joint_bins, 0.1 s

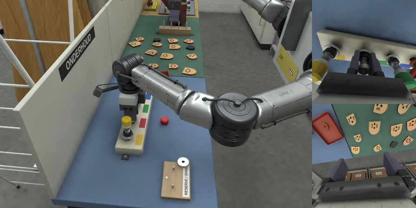R joints 112 43 -93 95 -73 101 -126, 528 -227 242, 0 0 -100, 0 -100 0, 94. L joints 85 36 -81 73 84 -95 37, 640 262 66, 0 0 -100, 1 -100 0, 24. Torso joints 178. Camera 497 900 608, 8 -79 -61, -99 -10 1

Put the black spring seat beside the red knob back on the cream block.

128 128 128 128 128 128 128 255 128 128 128 128 128 128 128 120 128
